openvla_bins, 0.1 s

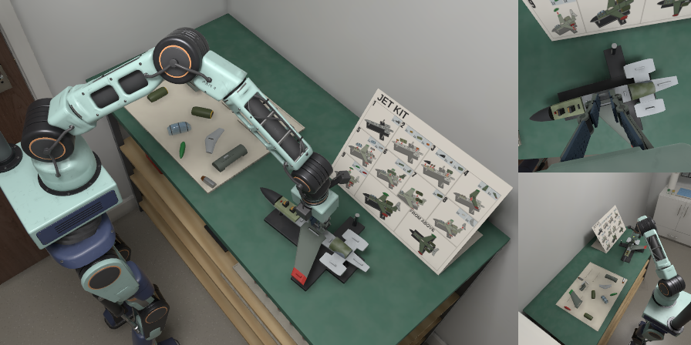R 151 129 1287, 15 46 88, 72 55 -41, 22. Base. Camera 1203, 0 -60 -80

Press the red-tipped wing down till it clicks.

128 128 128 128 128 128 42 128 128 128
